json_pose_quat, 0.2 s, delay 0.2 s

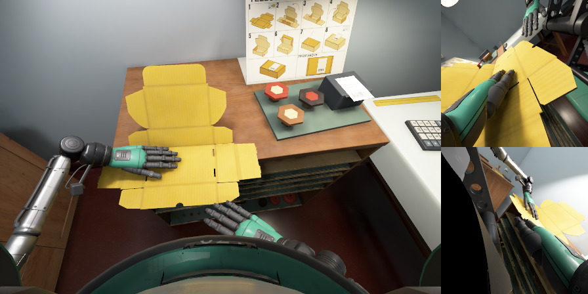R 157 -44 803, 15 23 -96, 52 81 28, 30, tips 55 104 74, 27 143 97, 4 154 102, -17 145 97, -40 124 84. L 357 230 785, 7 -24 -97, -12 96 -25, 35, tips 55 -104 74, 27 -148 90, 5 -159 94, -17 -149 92, -39 -122 87. Base. Head 0 54. Camera 94 0 1358, 54 0 -84, 0 -100 0
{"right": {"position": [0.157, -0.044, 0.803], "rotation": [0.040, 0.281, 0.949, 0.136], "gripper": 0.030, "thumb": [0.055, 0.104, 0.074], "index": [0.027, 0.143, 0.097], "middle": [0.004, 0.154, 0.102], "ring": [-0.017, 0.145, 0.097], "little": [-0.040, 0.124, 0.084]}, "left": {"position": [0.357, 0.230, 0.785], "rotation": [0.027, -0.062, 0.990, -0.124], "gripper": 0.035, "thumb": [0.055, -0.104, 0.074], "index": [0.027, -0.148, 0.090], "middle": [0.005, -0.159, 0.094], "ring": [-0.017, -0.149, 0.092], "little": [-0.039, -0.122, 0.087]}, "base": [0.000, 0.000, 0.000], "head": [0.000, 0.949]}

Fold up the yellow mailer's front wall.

{"right": {"position": [0.159, -0.023, 0.774], "rotation": [0.040, 0.283, 0.949, 0.135], "middle": [0.004, 0.153, 0.103], "ring": [-0.018, 0.144, 0.098], "little": [-0.040, 0.125, 0.083]}, "left": {"position": [0.355, 0.231, 0.773], "rotation": [0.013, -0.065, 0.994, -0.086], "gripper": 0.019, "index": [0.026, -0.140, 0.101], "middle": [0.003, -0.149, 0.107], "ring": [-0.018, -0.141, 0.102], "little": [-0.040, -0.123, 0.084]}}
